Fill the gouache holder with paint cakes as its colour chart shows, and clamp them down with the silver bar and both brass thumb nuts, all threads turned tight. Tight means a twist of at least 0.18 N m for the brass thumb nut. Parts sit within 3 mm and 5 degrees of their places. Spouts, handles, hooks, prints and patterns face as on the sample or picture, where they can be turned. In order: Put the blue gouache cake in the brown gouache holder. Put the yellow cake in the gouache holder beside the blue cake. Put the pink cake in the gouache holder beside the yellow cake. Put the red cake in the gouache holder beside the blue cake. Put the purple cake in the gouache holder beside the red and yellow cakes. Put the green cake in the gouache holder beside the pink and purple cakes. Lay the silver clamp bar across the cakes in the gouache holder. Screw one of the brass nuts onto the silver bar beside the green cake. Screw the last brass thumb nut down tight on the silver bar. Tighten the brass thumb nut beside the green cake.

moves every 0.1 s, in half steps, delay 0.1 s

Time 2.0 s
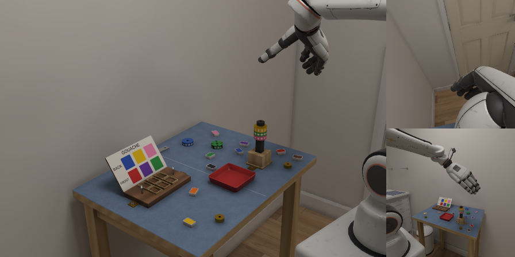C525 R564599584453574548583520551136t521484675i530649677m506649678r482650673l460647646e621544444

R457520512489464492500
R457520512488466490500
R457520510490466489500
R455520511490464489500
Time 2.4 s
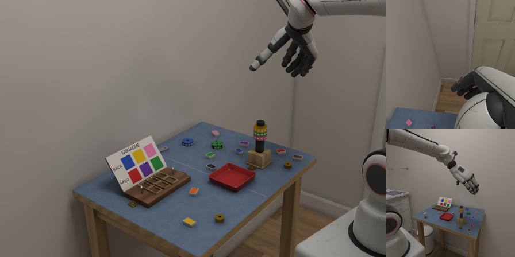C525 R554604586448581528569520570136t521484675i530649677m506649678r482650673l460647646e616542450

R455520511490464489500
R455520513490464487500
R455520511492466487500
R453520511494466489500
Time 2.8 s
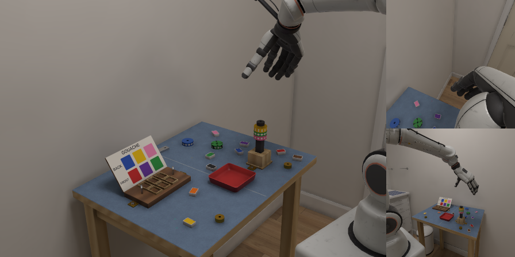C525 R544609588451587509550519584136t521484675i530649677m506649678r482650673l460647646e611541460

R453522509494466489500
R455522509494466487500
R453520509496466486500
R453520509498466488500
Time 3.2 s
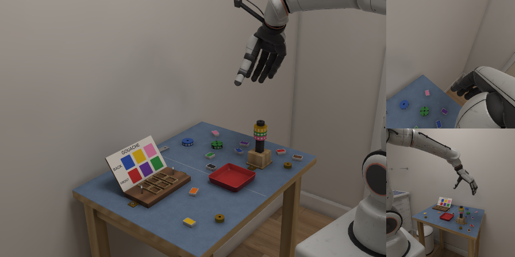C525 R534614589461592493528519594136t521484675i530649677m506649678r482650673l460647646e605541470

R453520509498466488500
R453520509498466486500
R453520507498466486500
R452520505500466488500
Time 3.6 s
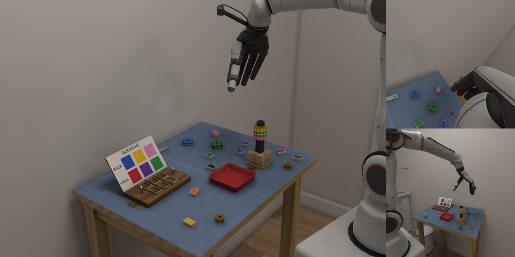C525 R524619591475595483505519598136t521484675i530649677m506649678r482650673l460647646e598542481

R454520505502466488500
R454520505502466488500
R454520505504468487500
R454520505504466487500
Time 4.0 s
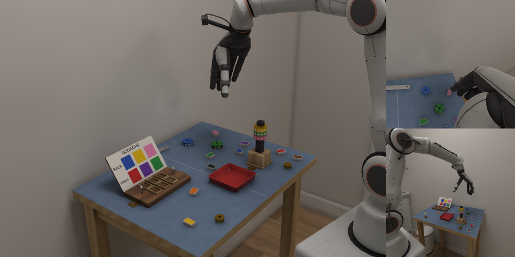C525 R515624592490597479481519596136t521484675i530649677m506649678r482650673l460647646e591545489

R454518503504466487500
R456518505506468487500
R456518503508466489500
R458518500506466489500
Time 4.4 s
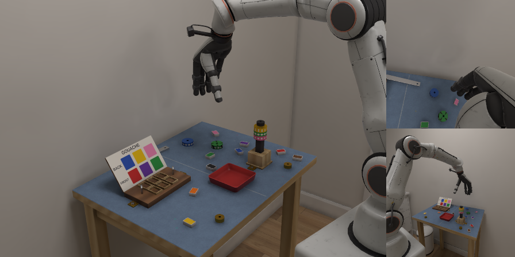C525 R505629593506598483458518589136t521484675i530649677m506649678r482650673l460647646e584549496

R458518500508466489500
R460520502509468491500
R460518500509466491500
R462516500511466490500
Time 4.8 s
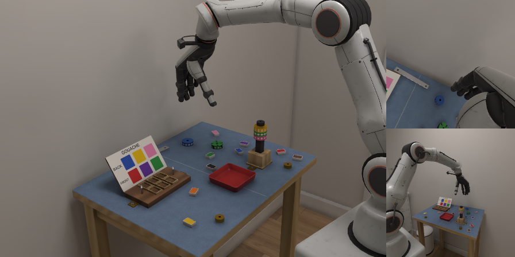C525 R496633594519598492438519576136t521484675i530649677m506649678r482650673l460647646e577553500

R464516499511466492500
R470514501511468492500
R474512500513468492500
R477510497513466494500
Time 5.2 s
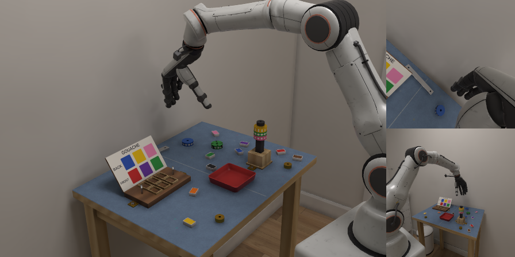C525 R489637595527596506422518560136t521484675i530649677m506649678r482650673l460647646e572556501

R489506496510476497500
R498502498504490499500
R502498500
hold
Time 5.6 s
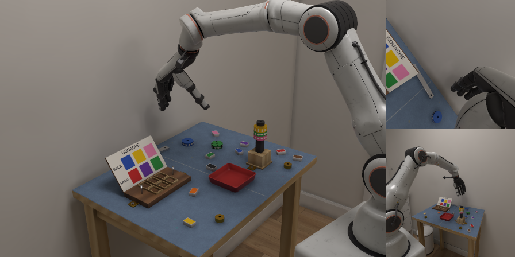C525 R487638595528595514416517551136t521484675i530649677m506649678r482650673l460647646e572556500

hold
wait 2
R504496497
hold
R504496499
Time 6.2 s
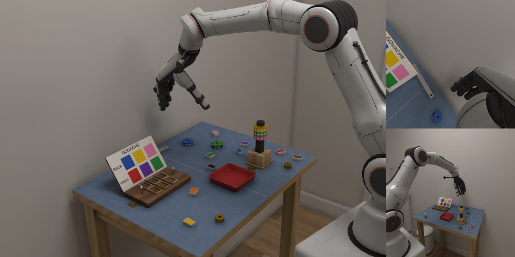C525 R487637595528595514416517551136t521484675i530649677m506649678r482650673l460647646e572556500

hold
hold
R502500498
R502508498e498510502
R502520500e498524502
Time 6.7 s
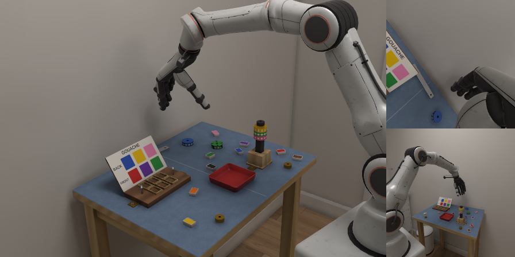C525 R487638595528595514416517551136t521484675i530649677m506649678r482650673l460647646e572556500

R504534499e498536502
R504546499e498542502
R502548500e498544502
R502546500e498544502
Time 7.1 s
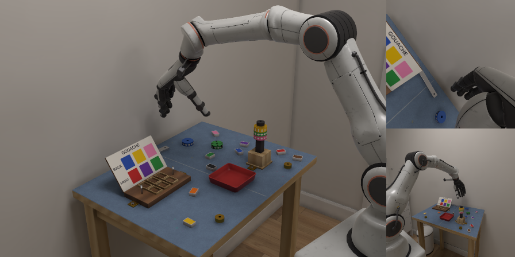C525 R488647595528595514416517551136t521484675i530649677m506649678r482650673l460647646e572565501

R502540498e500542500
R502538498e500542500
R502538500e498542502
R502538500e498542502
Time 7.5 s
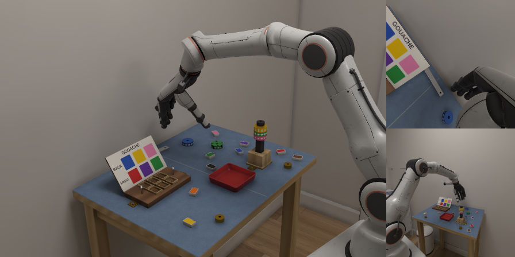C525 R487656595528595514416517551136t521484675i530649677m506649678r482650673l460647646e572574500

R502538500e500542502
R502538500e500542500
R502532500e500542500
R502520500e500536500
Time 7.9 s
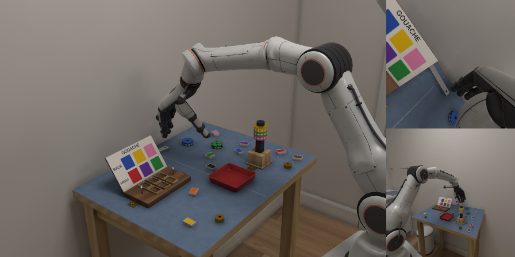C525 R487665595528595514416517551136t521484675i530649677m506649678r482650673l460647646e572583500

hold
hold
hold
hold
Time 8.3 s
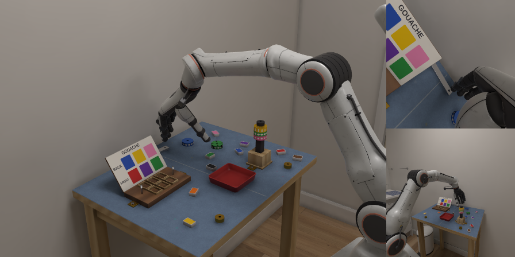C525 R487667595528595514416517551136t521484675i530649677m506649678r482650673l460647646e572585500

hold
R499510508505500495500
R495522519513502492500
R493530519515502492500
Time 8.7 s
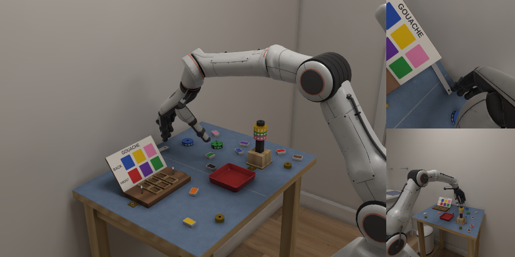C525 R487668597530594516417518552136t521484675i530649677m506649678r482650673l460647646e570586501

R496524513515500492500
R501514504509500495500
R500504500
hold
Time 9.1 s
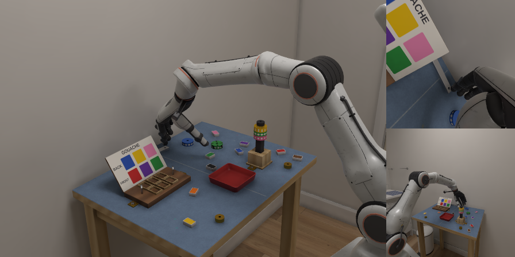C525 R486673600535591523418518554136t521484675i530649677m506649678r482650673l460647646e568588501

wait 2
R504502499
R504508499
R504510499
R502510500
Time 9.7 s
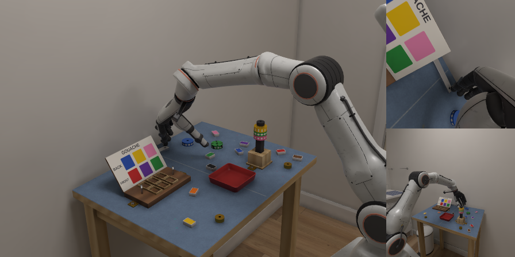C525 R487674600535591523418518554136t521484675i530649677m506649678r482650673l460647646e568588501

R502508500502500500500
R502498500500500500500
hold
hold
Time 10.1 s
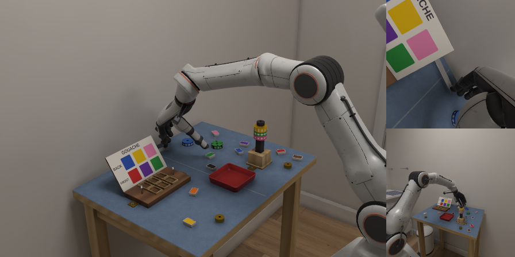C525 R486675600534591524418517554136t521484675i530649677m506649678r482650673l460647646e569588501

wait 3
R502500498
R504502497
R509502495
R517502489
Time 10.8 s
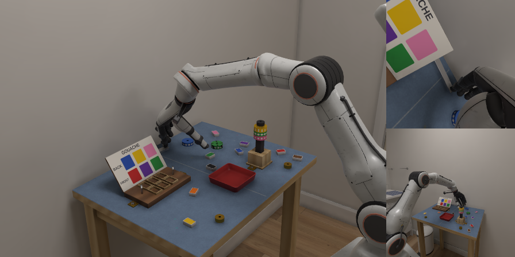C525 R487675600534591524418517554136t521484675i529649677m506649678r482650673l460647646e569587501

R524502486
R528500486500500498500i501498501
R532498485
R534500485
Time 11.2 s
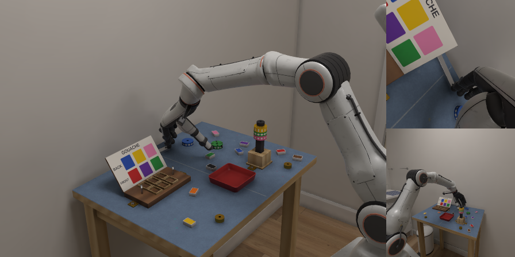C525 R491675597534591524418517554136t521485675i530649677m506649678r482650673l460647646e573584498

R538500486
R541500488i501500500
R539500490
R537500490
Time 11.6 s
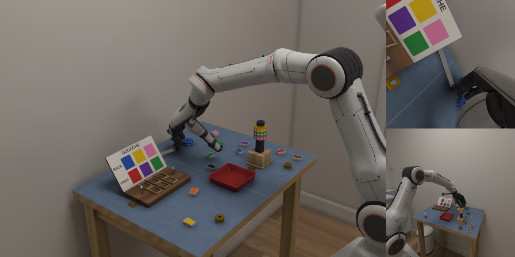C525 R499675594534591524418517554136t521484675i530648677m506649678r482650673l460647646e579580494

R533500493
R532500495
R528500498i501501500
R524500498i501502499
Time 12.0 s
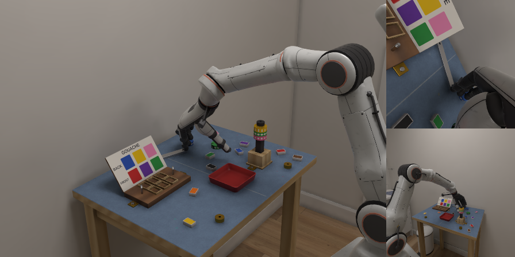C525 R506675593534591524418517554136t521484675i530648677m506649678r482650673l460647646e582578491

R522500499
R518500499
R512496500i500498501
R506488499i500497501
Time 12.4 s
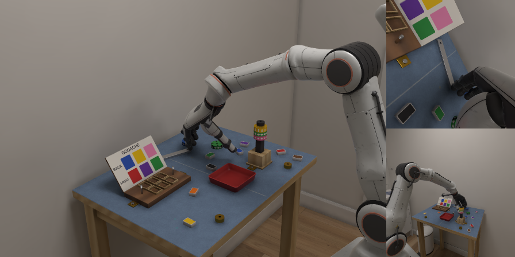C525 R509675593534591524418517554136t521484675i531651676m506649678r482650673l460647646e584577490

R502476500i499497501
R502468500
R502478500
R502492500
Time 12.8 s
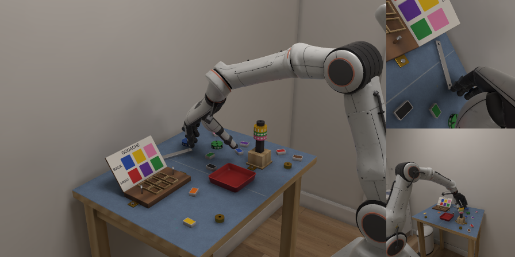C525 R510671593535591524418517554136t521484675i530648677m506649678r482650673l460647646e585576490

Ri500501500
hold
hold
Ri499499500m500490500r500498500
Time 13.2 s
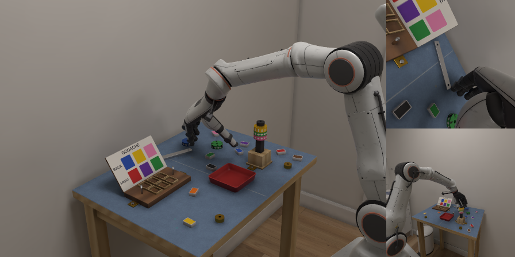C525 R510671593535591524418518554136t521484675i530649677m506649678r482650673l460647646e585576490

Ri496499500m500454491r500472500l501489505
Ri493500499m501423461r501427480l505450508
Ri493500499m503431436r503414438l510415480
Ri497501500m499465447r503445427l509425439
